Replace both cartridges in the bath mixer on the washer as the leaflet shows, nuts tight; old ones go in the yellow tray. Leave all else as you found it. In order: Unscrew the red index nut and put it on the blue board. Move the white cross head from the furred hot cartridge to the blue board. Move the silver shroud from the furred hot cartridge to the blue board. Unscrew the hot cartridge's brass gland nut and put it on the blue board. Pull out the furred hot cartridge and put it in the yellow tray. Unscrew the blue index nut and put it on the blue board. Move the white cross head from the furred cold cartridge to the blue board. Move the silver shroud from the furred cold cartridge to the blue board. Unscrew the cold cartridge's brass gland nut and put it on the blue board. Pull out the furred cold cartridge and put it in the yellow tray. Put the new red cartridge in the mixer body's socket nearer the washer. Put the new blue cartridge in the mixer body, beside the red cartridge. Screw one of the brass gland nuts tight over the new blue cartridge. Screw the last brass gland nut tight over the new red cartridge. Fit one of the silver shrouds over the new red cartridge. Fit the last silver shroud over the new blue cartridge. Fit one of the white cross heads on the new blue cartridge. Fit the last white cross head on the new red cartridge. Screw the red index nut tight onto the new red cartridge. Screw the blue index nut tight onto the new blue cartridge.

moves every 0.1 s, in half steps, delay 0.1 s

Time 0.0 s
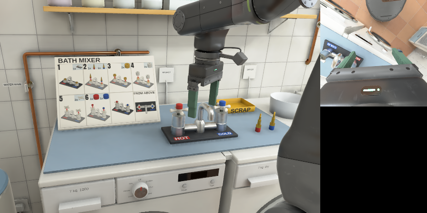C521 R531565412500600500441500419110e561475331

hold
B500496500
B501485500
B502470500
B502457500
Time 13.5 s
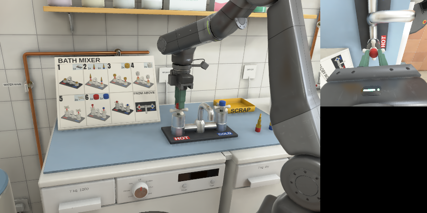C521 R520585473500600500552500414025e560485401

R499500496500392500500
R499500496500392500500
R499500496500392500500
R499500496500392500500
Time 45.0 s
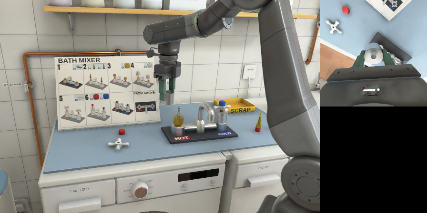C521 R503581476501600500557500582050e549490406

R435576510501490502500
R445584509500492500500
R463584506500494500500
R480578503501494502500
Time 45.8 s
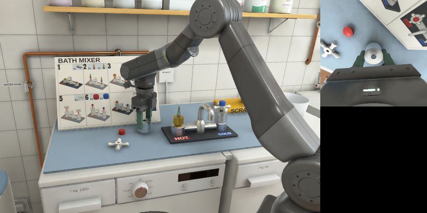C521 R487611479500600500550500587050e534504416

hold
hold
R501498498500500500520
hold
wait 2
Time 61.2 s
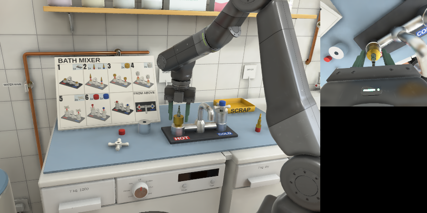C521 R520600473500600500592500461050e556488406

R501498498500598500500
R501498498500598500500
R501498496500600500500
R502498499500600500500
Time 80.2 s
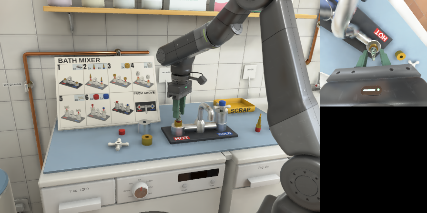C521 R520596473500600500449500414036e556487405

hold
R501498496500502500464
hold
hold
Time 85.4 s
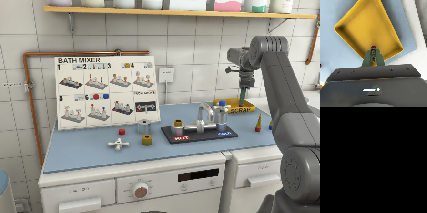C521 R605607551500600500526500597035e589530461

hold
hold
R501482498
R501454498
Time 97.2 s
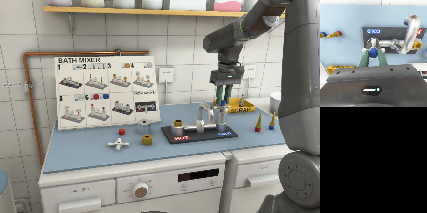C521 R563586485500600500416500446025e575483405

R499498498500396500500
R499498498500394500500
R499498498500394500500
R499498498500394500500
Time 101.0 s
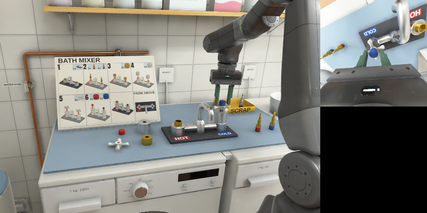C521 R563586485501600500402501521036e575483405

R501498496502606501500
R501500496500606500500
R501500498500598500500
R499498498500560500500
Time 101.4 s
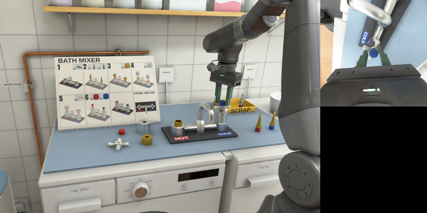C521 R563586485500600500448500585036e575483405

R499498498
hold
R501498498502500501464
hold
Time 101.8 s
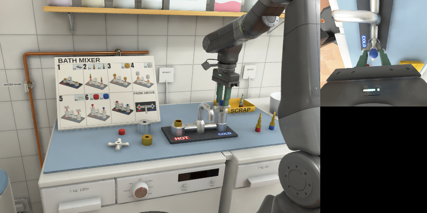C521 R563586485500600500463500593036e575483405

R501498498500500500500
R501500498
hold
hold
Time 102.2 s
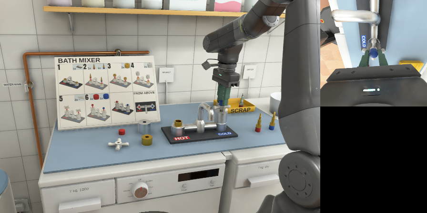C521 R563586485500600500463500593025e575483404

R501500498500492500500
R501500498500454500500
R501500498500414500500
R501500498500398500500
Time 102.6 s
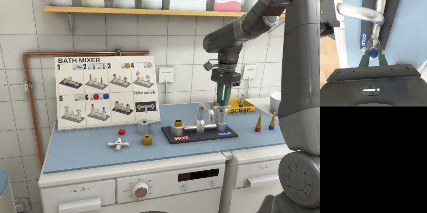C521 R563586485500600500434500575025e575483404

R501500498500396500500
R501500498500394500500
R501500498500394500500
R501500498500394500500
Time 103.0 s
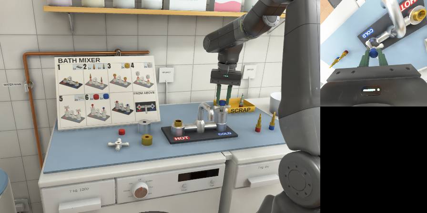C521 R563585485500600500400500504025e575482404

R499500498500394500500
R499500498500396500500
R499500498500396500500
R499500498500394500500
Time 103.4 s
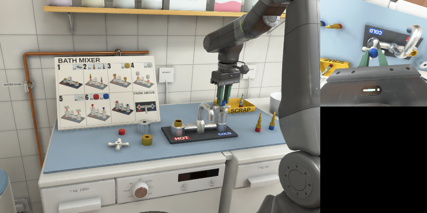C521 R563585485500600500428500430025e575483404

R499500498500394500500
R499500498500394500500
R499500498500394500500
R499500498500394500500
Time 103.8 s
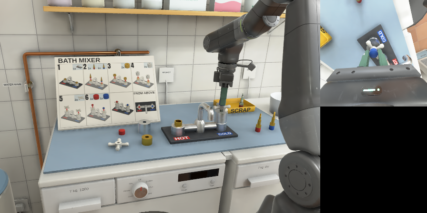C521 R563585485500600500501500400025e575483405

R499500498500394500500
R499500498500394500500
R499500498500394500500
R499500498500394500500
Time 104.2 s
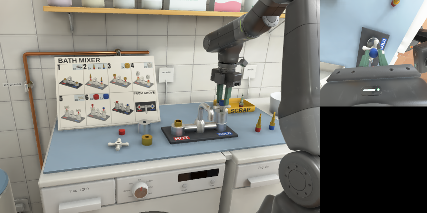C521 R563585485500600500574500433025e575483405

R499502498500394500500
R499502498500394500500
R499502498500402500511
R499502498500440500500
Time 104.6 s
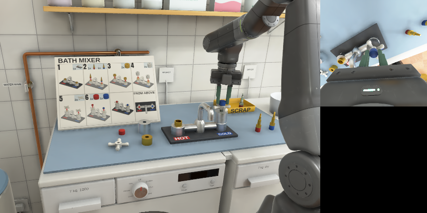C521 R563585485500600500600500505025e575483405

R499502496500480500500
hold
hold
hold
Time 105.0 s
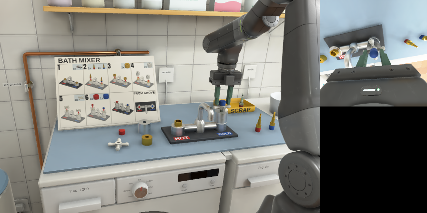C521 R563586485500600500599500514036e575483405

R501498498500508500500
R501498498500546500500
R501498498502586501500
R501498498502602501500
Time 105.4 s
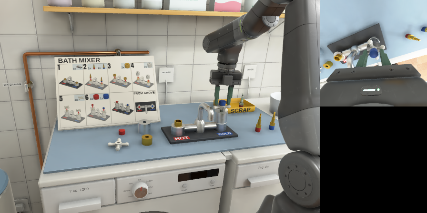C521 R563586485500600500598500480036e575483405

R501498498500604500500
R501498498500606500500
R501498498500606500500
R499498498500606500500
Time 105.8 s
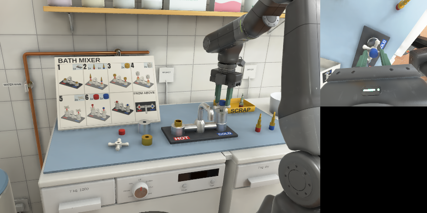C521 R563586485500600500553500415036e575483404

R499500498500606500500
R501500498500604500500
R501498498500604500500
R501498498500606500500
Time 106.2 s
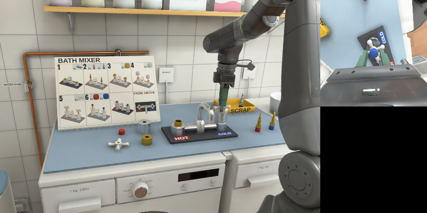C521 R563586485500600500475500403036e575483405

R499498498500606500500
R499498498500606500500
R501498498500606500500
R501500498500606500500
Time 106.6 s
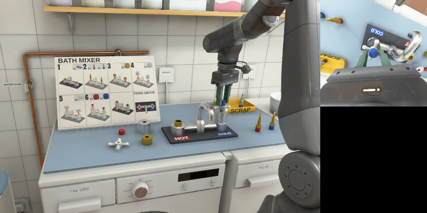C521 R563586485500600500412500452036e575483405

R501500498500606500500
R501498498500604500500
R501498498500604500500
R499498496500606500500
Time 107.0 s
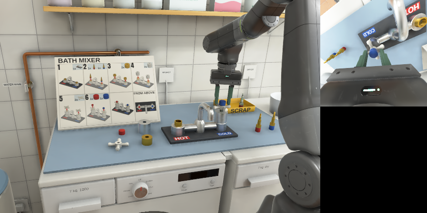C521 R563586485500600500405500530036e575483405

R499498498500606500500
R501498498502606501500
R501500498502606501500
R501498496500604500500
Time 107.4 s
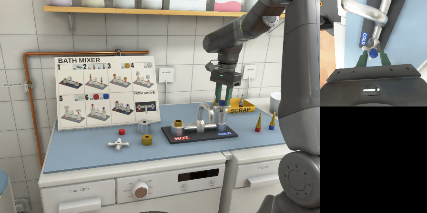C521 R563586485500600500457500590036e575483404

R501498498500598500500
R501498498500560500500
R499500498500520500500
hold
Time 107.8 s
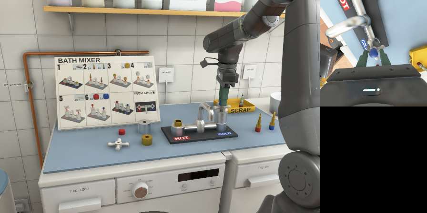C521 R563586485500600500503500600036e575483405

R501498498500500500464
R501498498
hold
hold
hold
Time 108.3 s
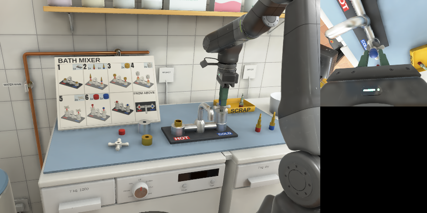C521 R563586485500600500503500600025e575483405

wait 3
R501496498
R501492498500492500500
R501492498500454500500
R501492498500414500500
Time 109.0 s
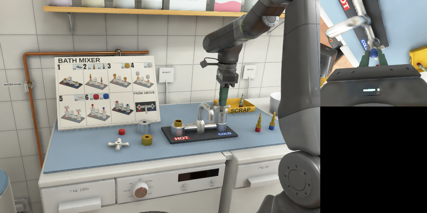C521 R563586485500600500488500599025e575483405

R499492498500398500500
R499492498500396500500
R501492498500394500500
R501492498500394500500
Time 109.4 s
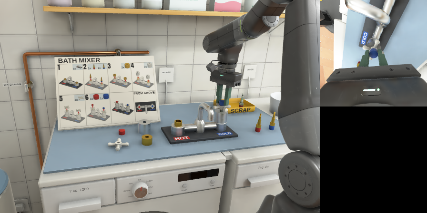C521 R563586485500600500420500560025e575483405

R501492498500394500500
R501492498500394500500
R499492498500394500500
R499492498500394500500
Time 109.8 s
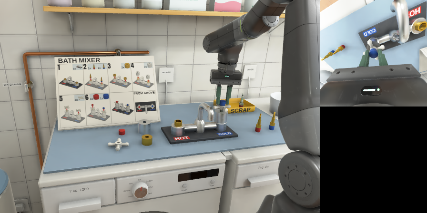C521 R563586485500600500401500484025e575483404

R499492498500394500500
R499492498500396500500
R499492498500396500500
R499492498500394500500
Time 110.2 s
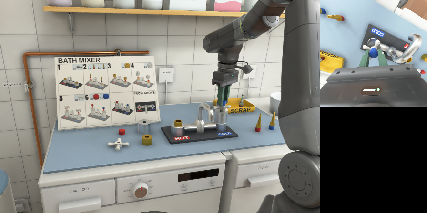C521 R563586485500600500444500417025e575483404

R499492498500394500500
R499492498500394500500
R499492498500394500500
R499492498500394500500
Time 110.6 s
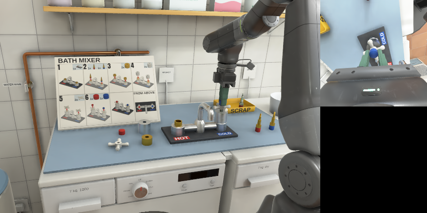C521 R563586485500600500522500402025e575483404

R499492498500394500500
R499494498500394500500
R499494498500394500500
R499494498500394500500
